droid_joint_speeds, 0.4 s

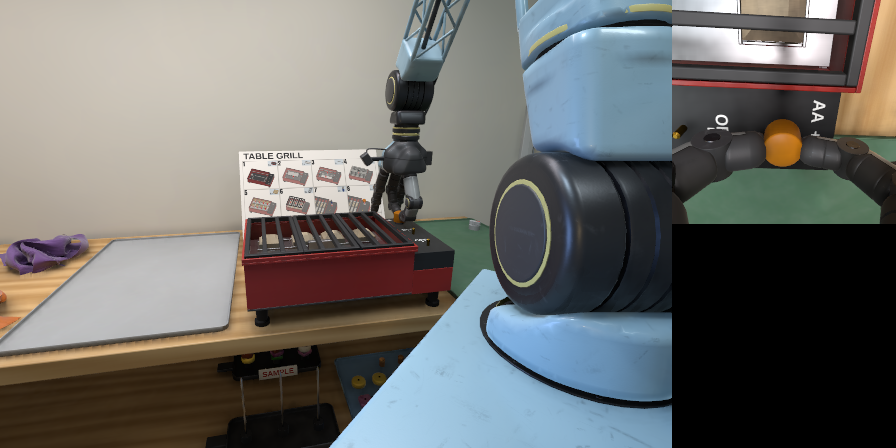R joints 53 17 9 123 -3 40 -1, 428 -372 141, 2 -1 -100, 76 -66 2, 21, tips 0 -24 157, 30 99 175, 0 20 160, -30 99 175. Torso joints 456. Base. Camera 66 360 372, 57 -76 -30, -80 -60 0

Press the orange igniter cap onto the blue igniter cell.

[-0.01, 0.03, -0.01, 0.01, -0.01, -0.04, 0.01, 0.96, 0.000, 0.000, 0.000, 0.000, 0.000, 0.000, 0.000, 0.000, 0.000, 0.000, 0.000, 0.000, 0.000, 0.000, 0.000, 0.000]
